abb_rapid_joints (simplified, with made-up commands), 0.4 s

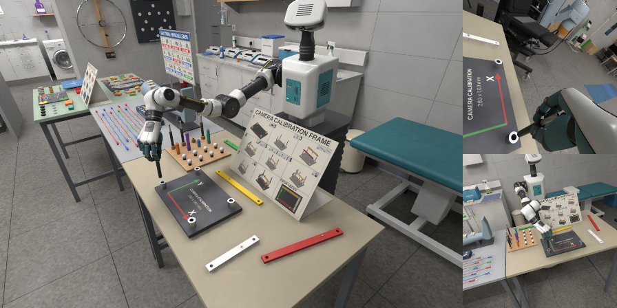R joints 73 -5 49 23 -87 -35, 719 -102 966, 1 3 -100, 71 70 3, 4, tips 17 40 123, 22 60 123, 3 57 120, -10 40 66, -22 39 60. Torso joints 277. Base. Camera 956 742 1466, -49 -71 -52, -81 59 -4
MoveAbsJ [73.5,-4.9,49.2,22.5,-86.8,-35.3], v10, fine, tool0;
g_MoveTo 3.6;
Set_thumb [17.0,40.2,123.5];
Set_index [22.2,60.3,123.3];
Set_middle [3.1,57.4,120.0];
Set_ring [-10.3,40.0,66.2];
Set_little [-21.7,39.3,59.8];
Set_torso [276.7];
Set_base [0.0,0.0,0.0];

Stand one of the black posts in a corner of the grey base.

MoveAbsJ [73.1,-4.4,48.0,23.4,-86.6,-35.4], v30, fine, tool0;
g_MoveTo 0.0;
Set_thumb [17.4,54.8,117.8];
Set_index [21.2,52.5,120.6];
Set_middle [4.0,51.5,116.9];
Set_ring [-10.4,40.0,66.3];
Set_little [-21.4,39.4,59.9];
Set_base [-0.1,0.0,0.0];
